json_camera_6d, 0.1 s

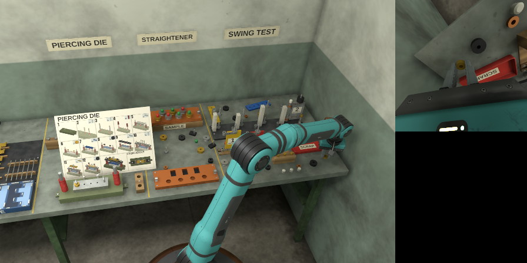R 625 116 1773, -1 62 79, -99 -13 9, 20. Base. Camera 1300, 3 -74 -67
{"arm": {"position": [0.625, 0.116, 1.773], "rotation": [-0.160, 0.775, -0.612, -0.987, -0.133, 0.090], "gripper": 0.020}, "base": [0.000, 0.000, 0.000]}

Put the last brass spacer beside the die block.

{"arm": {"position": [0.574, 0.092, 1.736], "rotation": [-0.176, 0.772, -0.611, -0.984, -0.143, 0.102], "gripper": 0.000}, "base": [0.000, 0.000, 0.000]}
